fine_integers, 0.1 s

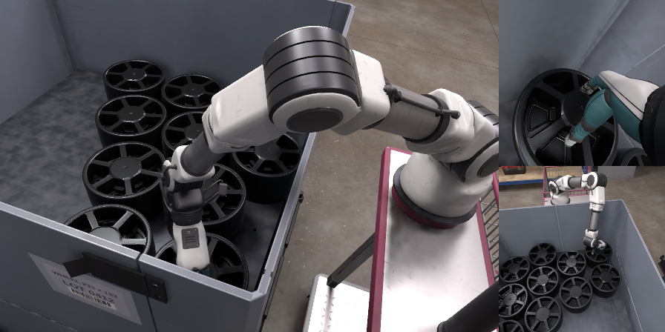R 713 169 702, 0 0 -100, -50 86 0, 96, tips 15 -12 123, 24 107 124, 6 107 126, -10 40 64. Camera 546 515 1437, 16 -69 -71, -95 -31 9
71308,16897,70175,8186,-30309,32,9600,1535,-1226,12294,2354,10682,12389,581,10690,12556,-1008,3990,6381

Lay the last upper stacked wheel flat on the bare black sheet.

71386,16914,73931,8179,-30300,31,9541,1528,-1221,12287,2361,10644,12466,574,10756,12542,-1009,3987,6496
